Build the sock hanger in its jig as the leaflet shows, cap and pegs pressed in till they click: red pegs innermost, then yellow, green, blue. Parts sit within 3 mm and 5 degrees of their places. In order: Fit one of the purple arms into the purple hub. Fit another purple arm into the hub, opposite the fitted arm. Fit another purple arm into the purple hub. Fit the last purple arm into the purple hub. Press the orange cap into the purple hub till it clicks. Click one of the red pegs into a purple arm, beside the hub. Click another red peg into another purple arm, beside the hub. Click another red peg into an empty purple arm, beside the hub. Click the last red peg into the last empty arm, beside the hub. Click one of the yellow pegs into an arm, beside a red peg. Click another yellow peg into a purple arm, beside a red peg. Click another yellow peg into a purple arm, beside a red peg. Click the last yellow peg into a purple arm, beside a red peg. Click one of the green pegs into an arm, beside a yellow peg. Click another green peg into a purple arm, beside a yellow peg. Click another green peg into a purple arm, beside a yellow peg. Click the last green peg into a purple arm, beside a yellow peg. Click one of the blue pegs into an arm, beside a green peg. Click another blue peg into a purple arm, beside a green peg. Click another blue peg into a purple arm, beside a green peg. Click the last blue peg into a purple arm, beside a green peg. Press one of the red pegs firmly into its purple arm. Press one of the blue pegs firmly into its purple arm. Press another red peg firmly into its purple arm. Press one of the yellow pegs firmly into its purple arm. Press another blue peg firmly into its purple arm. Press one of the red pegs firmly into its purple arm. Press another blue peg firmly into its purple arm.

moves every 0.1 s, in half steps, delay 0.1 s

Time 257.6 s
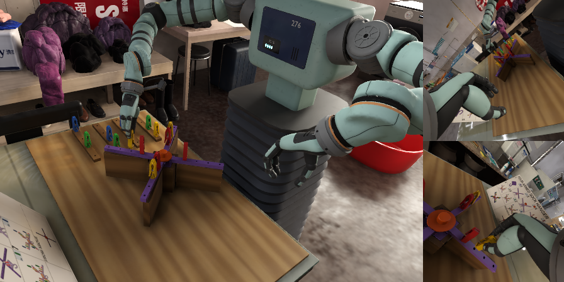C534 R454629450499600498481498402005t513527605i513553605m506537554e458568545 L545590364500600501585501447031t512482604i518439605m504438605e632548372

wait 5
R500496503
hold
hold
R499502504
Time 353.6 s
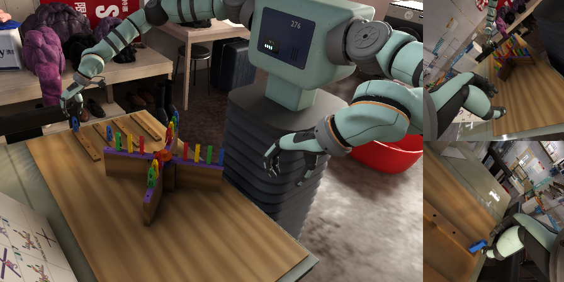C534 R389650507500600500420500440015t513520605i513558606m505537562e459566554 L545590364500600501585500447031t512482604i518439605m504438605e632548372

R504510501
R504518501
R502522501
R502520501t500506500i500493500
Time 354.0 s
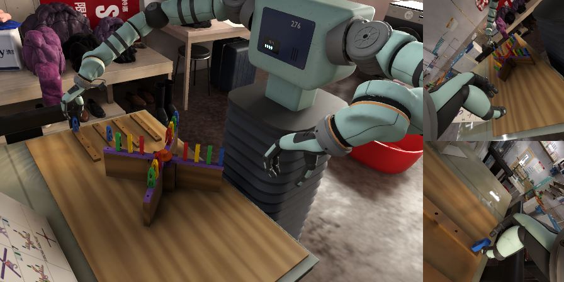C534 R389653507500600500420500439015t513520605i513558606m505537562e460568553 L545590364500600501585500447031t512482604i518439605m504438605e632548372

R503514500
R503508500t500506500i500492500
R502504501t500505500i501492500
Rt500502499i501495498
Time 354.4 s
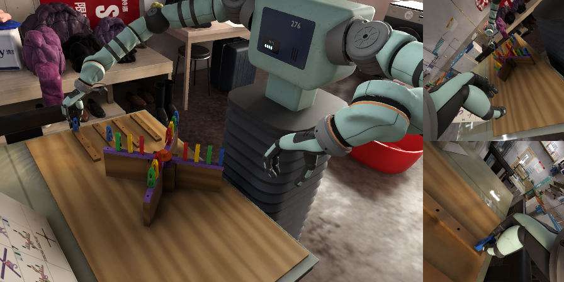C534 R389657507500600500420500439007t513525605i513552606m505537562e460572551 L545590364500600501585500447031t512482604i518439605m504438605e632548372

Rt500506498i501492497m500500499
Rt501511496i501489495m500500497
R502498501t501512496
Rt501511497m500500497
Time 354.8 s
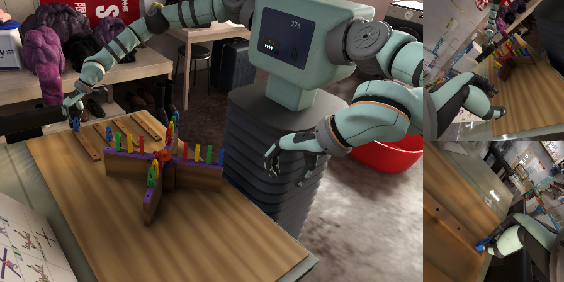C534 R389657507500600500420500439003t513527604i513548605m505537561e461572551 L545590364500600501585500447031t512482604i518439605m504438605e632548372

R502490501t501509498m500500497
R503480500t501508498i501492498
R507464495500496500500t501508498i501493498m500500497
R514444483500492500500t501507498e488444511
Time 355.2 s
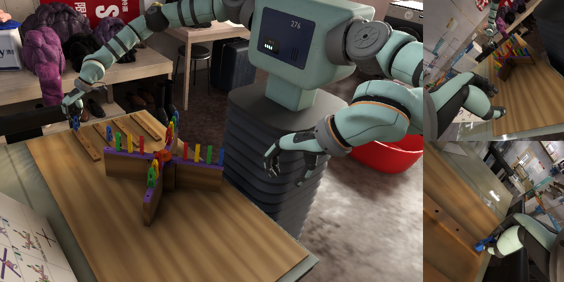C534 R389654507500600500421500439004t513527604i513549605m505537557e460571552 L544590364500600501585500447031t512482604i518439605m504438605e632548372

R529434467500486500500m500500498e480412493
R546432450501480498500i501494498m500500498e480396475
R556436438501476498500m500500498e488410474
R562444432501472498500e494430474
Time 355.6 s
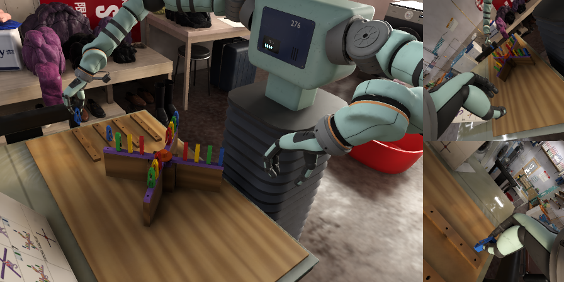C534 R396641498499600500429500430004t513527604i513549605m505537555e457553551 L545590364500600501585500447031t512482604i518439605m504438605e632548372

R567454426501470498500e495446466
R569460423501468498500e497452461
R568464421501468498500e497462458
R569470420501466498500e501472456 Le500502500
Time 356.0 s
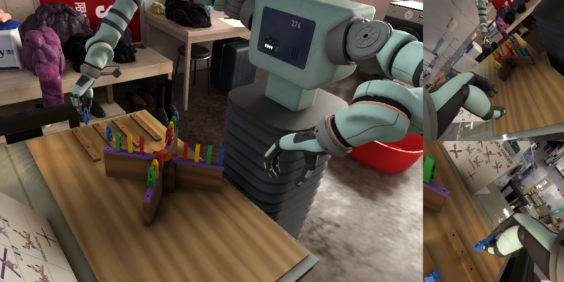C534 R410632481499600501447500415004t513527604i513549605m505537554e456539543 L545590364500600501585500447031t512482604i518439605m504438605e632548372

R571474421500466497500e501482459
R571478421498468499500e500492457
R568486421500468500500e501500459
R564492426500470500500e500510460
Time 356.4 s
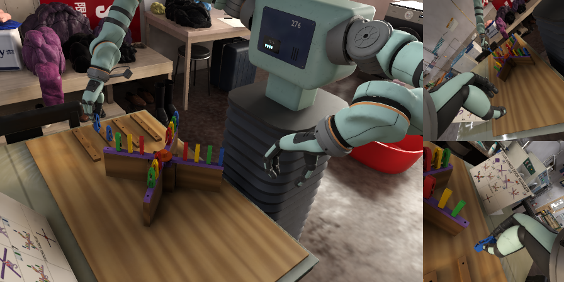C534 R425627463499600501470501405004t513527604i513549605m505537554e456533534 L545590364500600501585500447031t512482604i518439605m504438605e632548372

R552502442500476500500
R533504465500484500500
R519508484498492499500
R507506495498496499500
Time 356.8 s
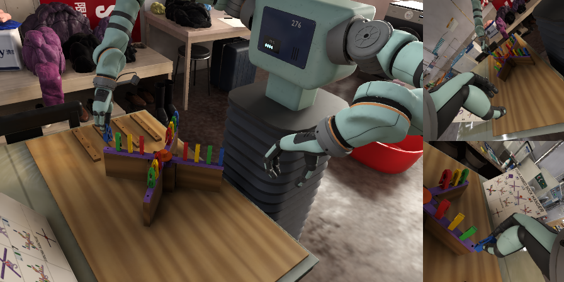C534 R435628452499600502486502401004t513527604i513549605m505537554e456535526 L545590364500600501585501447031t512482604i518439605m504438605e632548372

R503502500
R503500503
hold
R502498501
hold
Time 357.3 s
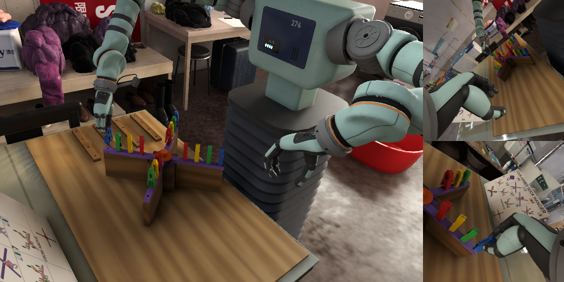C534 R436629451499600501487501401005t513526604i513550606m505537554e456537525 L545590364500600501585501447031t512482604i518439605m504438605e632548372

hold
hold
R500502506492498501500
R501506508485496503500
R499506507487496502500
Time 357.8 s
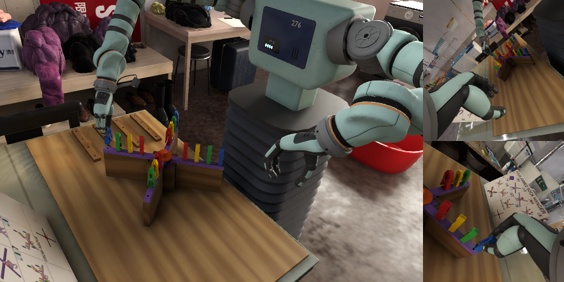C534 R436630451499600499487499401005t513526604i513550606m505537554e456539527 L545590364500600501585501447031t512482604i518439605m504438605e632548372

R499504504
R500504503
R503502503
R503500503
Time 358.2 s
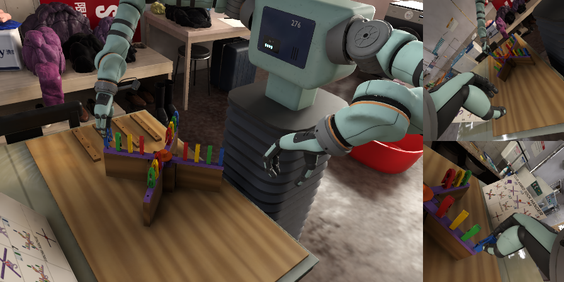C534 R435632452498600494489493401005t513526604i513550606m505537554e455543531 L545590364500600501585500447031t512482604i518439605m504438605e632548372

hold
hold
Rt500509497i502491497m500500501
R500502503t501517494i503483493
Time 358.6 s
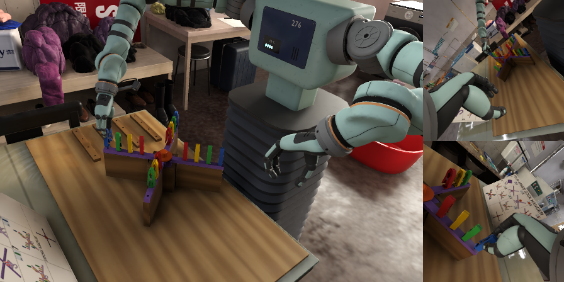C534 R435632452498600494489493401003t513527604i513549605m505537554e455543531 L545590364500600501585501447031t512482604i518439605m504438605e632548372

R502506504499500502500t502526489i505474487
R503508503i505474486m500500499
R503508503i505474486
R502512504t505525488
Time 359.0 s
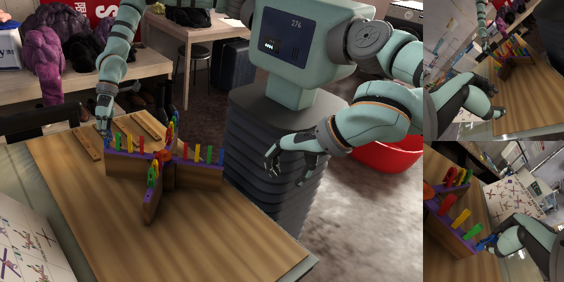C534 R435633452498600493489493401002t511529604i513549605m505537554e455544531 L545590364500600501585501447031t512482604i518439605m504438605e632548372

R500514503m500501499
R500514503
hold
hold
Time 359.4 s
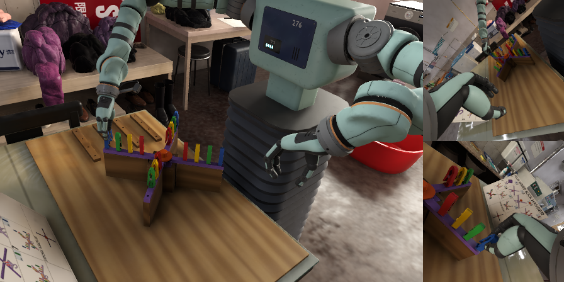C534 R436634452498600493489493401002t511529603i514549605m505538553e455545531 L545590364500600501585501447031t512482604i518439605m504438605e632548372

hold
R502502504t507526489
R502498504t506521492i503478490
R500498503t506517495i502482493
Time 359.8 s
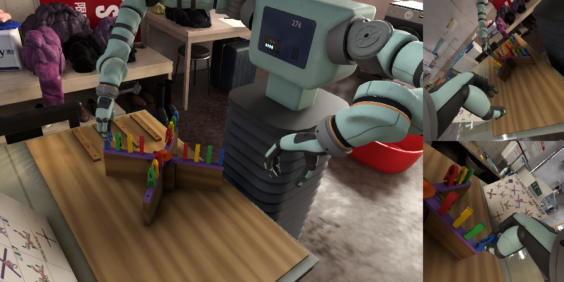C534 R436634452498600493489493401003t511528604i514549605m505538553e455545531 L545590364500600501585501447031t512482604i518439605m504438605e632548372

Rt505514495i501485494
Rt505513496i502487495
Rt505512497i502489496
Rt504510498i502489497
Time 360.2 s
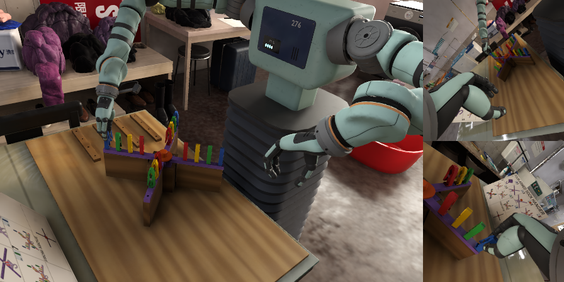C534 R435634452498600493489493401005t512526604i513550606m505538553e455545531 L545590364500600501585501447031t512482604i518439605m504438605e632548372

Ri501490497
Rt503509497i501491497
R500500503500504500500t503509498
R502500501500510500500
